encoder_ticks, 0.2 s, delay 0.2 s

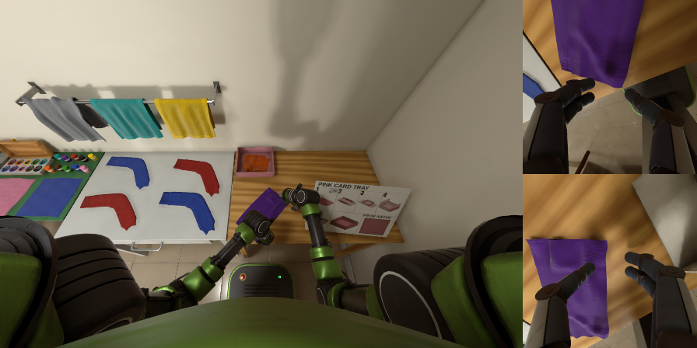R joints -5 -8 99 30 -60 121, 474 -149 70, 12 -6 -99, -59 -81 -2, 42, tips 0 -30 146, 12 29 147, -12 29 147. L joints -43 -12 105 21 -90 97, 304 20 67, 19 25 -95, -56 -77 -32, 42, tips 0 30 146, 12 -29 147, -12 -29 147. Torso joints 738. Base. Head 0 57. Camera 102 0 950, 54 0 -84, 0 -100 0
1989,1953,3176,2384,1366,3419,42,0,-30,146,12,29,147,-12,29,147,1563,1907,3239,2292,1029,3152,42,0,30,146,12,-29,147,-12,-29,147,738,0,0,2048,2047,2701

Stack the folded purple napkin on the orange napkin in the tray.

1976,1952,3202,2406,1287,3334,45,0,-31,146,12,31,147,-12,30,147,1656,1906,3268,2339,1018,3190,45,0,31,146,12,-30,147,-12,-30,147,738,0,0,2048,2048,2701
